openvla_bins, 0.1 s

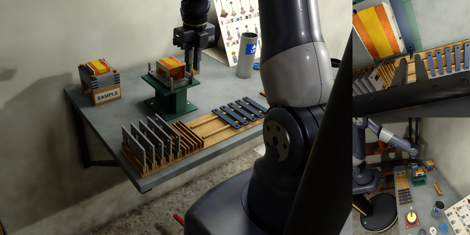R 48 -148 934, -1 82 58, 82 -32 47, 16. Base. Camera 566, 1 -82 -58

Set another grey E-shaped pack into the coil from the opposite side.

124 138 116 132 126 131 38 128 128 128
